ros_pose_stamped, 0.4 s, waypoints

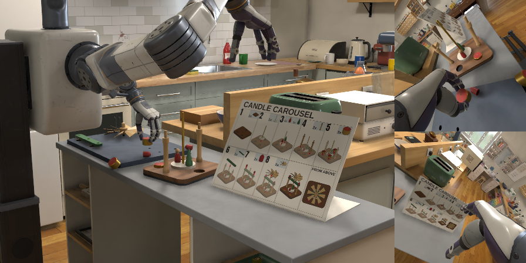R 409 -394 436, 0 0 -100, 100 0 0, 96, tips 15 -12 123, 21 106 124, 4 106 125, -13 107 122, -28 104 102. L 478 233 85, 0 0 -100, -34 94 0, 31, tips 16 -23 124, 24 -68 125, 6 -69 125, -10 -42 57, -22 -42 51. Base. Camera -543 -1424 563, 59 78 -23, 80 -60 0
right_pose: {position: {x: 0.4091, y: -0.3945, z: 0.4358}, orientation: {x: 0.707, y: 0.707, z: -0.001, w: 0.000}}
right_gripper: {position: 0.0960}
right_thumb: {thumb_x: 0.0149, thumb_y: -0.0120, thumb_z: 0.1231}
right_index: {index_x: 0.0211, index_y: 0.1056, index_z: 0.1242}
right_middle: {middle_x: 0.0039, middle_y: 0.1063, middle_z: 0.1253}
right_ring: {ring_x: -0.0125, ring_y: 0.1067, ring_z: 0.1216}
right_little: {little_x: -0.0281, little_y: 0.1043, little_z: 0.1022}
left_pose: {position: {x: 0.4784, y: 0.2330, z: 0.0850}, orientation: {x: 0.172, y: -0.985, z: -0.002, w: 0.002}}
left_gripper: {position: 0.0310}
left_thumb: {thumb_x: 0.0155, thumb_y: -0.0227, thumb_z: 0.1244}
left_index: {index_x: 0.0235, index_y: -0.0683, index_z: 0.1251}
left_middle: {middle_x: 0.0057, middle_y: -0.0691, middle_z: 0.1252}
left_ring: {ring_x: -0.0102, ring_y: -0.0418, ring_z: 0.0566}
left_little: {little_x: -0.0218, little_y: -0.0418, little_z: 0.0511}
base: {forward: 0.0000, left: 0.0000, turn_left: 0.000}

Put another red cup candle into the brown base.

right_pose: {position: {x: 0.4093, y: -0.3948, z: 0.4357}, orientation: {x: 0.707, y: 0.707, z: 0.000, w: 0.000}}
left_pose: {position: {x: 0.5101, y: 0.1334, z: 0.0849}, orientation: {x: 0.301, y: -0.954, z: 0.002, w: -0.001}}
left_gripper: {position: 0.0158}
left_thumb: {thumb_x: 0.0166, thumb_y: -0.0397, thumb_z: 0.1204}
left_index: {index_x: 0.0225, index_y: -0.0603, index_z: 0.1231}
left_middle: {middle_x: 0.0057, middle_y: -0.0601, middle_z: 0.1222}
left_ring: {ring_x: -0.0102, ring_y: -0.0428, ring_z: 0.0556}
left_little: {little_x: -0.0214, little_y: -0.0419, little_z: 0.0511}
base: {forward: 0.0000, left: 0.0001, turn_left: 0.000}
